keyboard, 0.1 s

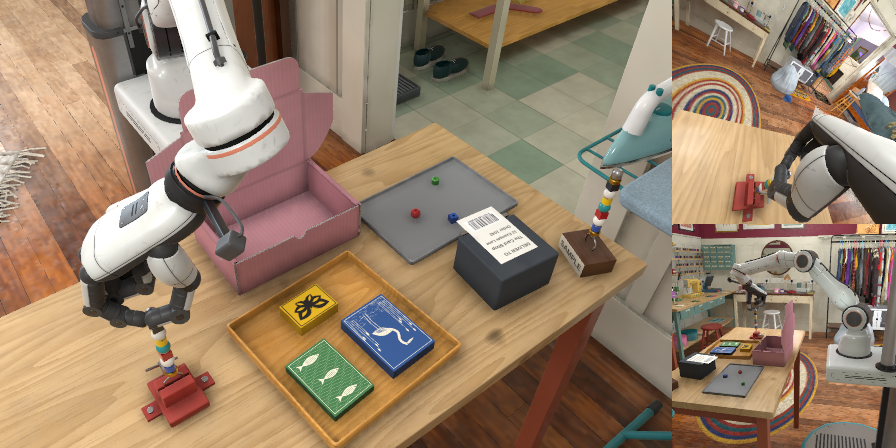R -229 604 471, -1 100 -1, -99 -1 -14, 0, tips 33 58 151, 26 77 158, 9 64 89, -14 61 80, -31 59 72. Base. Camera 782, 0 68 73, 100 0 0

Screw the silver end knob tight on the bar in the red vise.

> d1 w1 e4
